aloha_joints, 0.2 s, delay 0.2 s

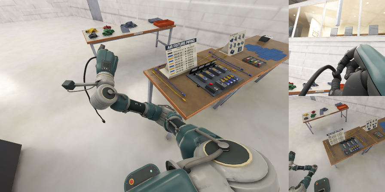R joints 43 13 -49 123 -48 -84 73, 579 -17 1337, 94 0 -34, 31 -43 85, 2, tips 18 35 107, 19 60 108, 6 43 68, -9 40 61, -19 36 57. Torso joints 845. Base. Head -23 50. Camera 124 -32 1561, 59 -25 -77, -39 -92 0
[0.742, 0.219, -0.857, 2.146, -0.842, -1.473, 1.281, 0.02, 0.018, 0.035, 0.107, 0.019, 0.060, 0.108, 0.006, 0.043, 0.068, -0.009, 0.040, 0.061, -0.019, 0.036, 0.057, 0.845, 0.000, 0.000, 0.000, -0.398, 0.880]

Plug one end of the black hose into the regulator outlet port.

[0.742, 0.219, -0.856, 2.146, -0.841, -1.474, 1.281, 0.00, 0.021, 0.058, 0.091, 0.023, 0.037, 0.091, 0.006, 0.043, 0.068, -0.010, 0.040, 0.062, -0.019, 0.036, 0.057, 0.845, 0.000, 0.000, 0.000, -0.397, 0.878]
